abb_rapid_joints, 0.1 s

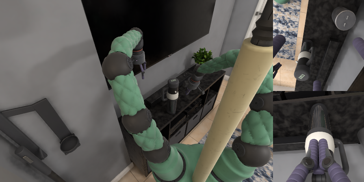R joints -9 29 20 90 -21 31 -47, 592 -67 346, 21 18 -96, -93 33 -14, 2. L joints -3 5 10 85 -21 81 3, 482 273 613, -1 0 -100, 7 100 0, 102. Torso joints 341. Camera -267 176 1116, 75 13 -64, 8 -99 -11
T_ROB_R: MoveAbsJ [-8.9,29.5,20.3,89.8,-21.5,31.2,-47.1], vmax, fine, tool0;
T_ROB_R: g_MoveTo 2.1;
T_ROB_L: MoveAbsJ [-3.3,5.3,9.8,85.4,-20.5,81.4,2.6], vmax, fine, tool0;
T_ROB_L: g_MoveTo 102.0;
Set_torso [340.9];

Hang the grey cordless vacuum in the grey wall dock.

T_ROB_R: MoveAbsJ [-5.1,28.8,17.6,90.5,-14.1,34.5,-68.5], vmax, fine, tool0;
T_ROB_R: g_MoveTo 0.5;
T_ROB_L: MoveAbsJ [-6.8,12.0,11.4,81.8,-20.5,77.6,5.0], vmax, fine, tool0;
